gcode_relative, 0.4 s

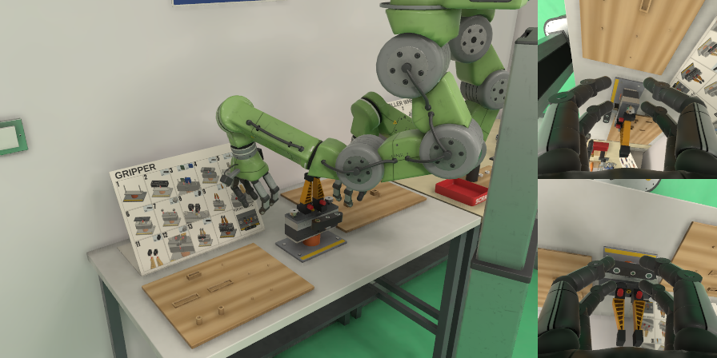R 280 -44 200, 17 -3 -98, 19 98 0, 30, tips 19 -23 146, 18 23 146, -18 23 147, -18 -23 146. L 447 160 230, -5 -26 -96, 99 -17 0, 39, tips 18 27 147, 18 -28 147, -18 -27 146, -18 27 147. Base. Camera -146 1072 762, 48 -78 -40, -86 -52 -2

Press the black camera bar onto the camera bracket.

M2
